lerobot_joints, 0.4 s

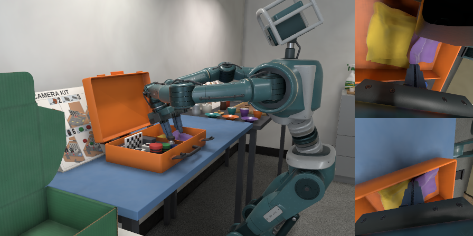R joints 97 -17 -119 41 -42 84 139, 465 118 59, -34 10 -94, -94 -2 34, 3. L joints 85 41 -89 82 104 -99 -46, 460 220 58, -36 -8 -93, -93 -2 36, 2. Torso joints 337. Base. Camera -187 1334 417, 47 -86 -21, -88 -48 1
{"right_j1.pos": 96.9, "right_j2.pos": -16.6, "right_j3.pos": -118.7, "right_j4.pos": 40.7, "right_j5.pos": -42.3, "right_j6.pos": 83.9, "right_j7.pos": 138.6, "right_grip.pos": 3, "left_j1.pos": 84.9, "left_j2.pos": 41.4, "left_j3.pos": -89.5, "left_j4.pos": 82.4, "left_j5.pos": 104.1, "left_j6.pos": -99.2, "left_j7.pos": -45.7, "left_grip.pos": 2, "t1.pos": 336.7, "forward.pos": 0.0, "left.pos": 0.0, "turn_left.pos": 0.0}

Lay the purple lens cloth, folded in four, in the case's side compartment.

{"right_j1.pos": 94.9, "right_j2.pos": -18.5, "right_j3.pos": -119.3, "right_j4.pos": 35.1, "right_j5.pos": -42.7, "right_j6.pos": 85.8, "right_j7.pos": 136.2, "right_grip.pos": 4, "left_j1.pos": 84.4, "left_j2.pos": 40.1, "left_j3.pos": -89.6, "left_j4.pos": 79.8, "left_j5.pos": 103.1, "left_j6.pos": -98.9, "left_j7.pos": -47.2, "left_grip.pos": 3, "t1.pos": 336.6, "forward.pos": 0.0, "left.pos": 0.0, "turn_left.pos": 0.0}
